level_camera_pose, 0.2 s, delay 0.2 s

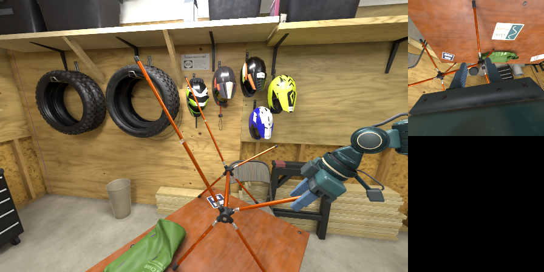R 255 280 373, -41 87 28, -45 8 -89, 42. Camera 643, 0 25 97, 100 0 0
R564570343459587528455508411042

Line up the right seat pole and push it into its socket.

R555560354457584534459515410042
